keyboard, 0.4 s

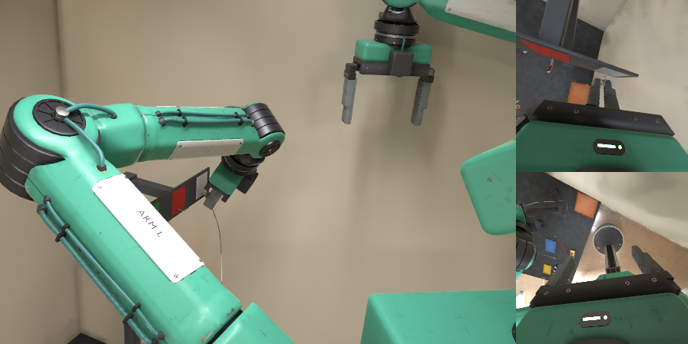R 222 243 851, 0 100 0, 99 0 14, 110. L -57 456 935, -37 84 41, 35 -28 89, 9. Camera 1898, 3 39 92, 100 -7 0

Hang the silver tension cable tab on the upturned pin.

L> d6 r8 s3 k6 l12 x9
